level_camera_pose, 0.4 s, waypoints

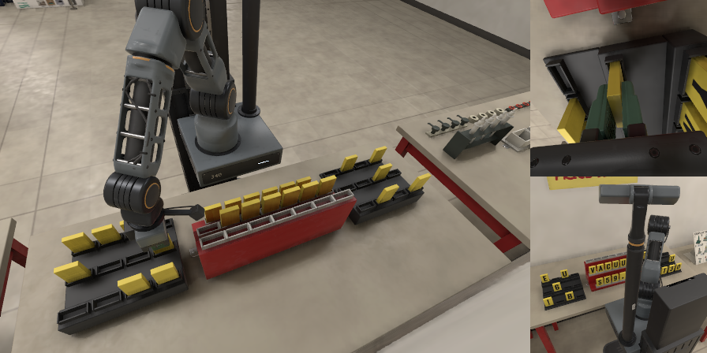R -212 571 280, 0 100 0, 39 0 -92, 11. Base. Camera 658, 5 76 65, 100 -6 0
R447643320500600500539500408011 B500500500

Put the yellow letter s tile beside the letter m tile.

R447638320500600499539500408000
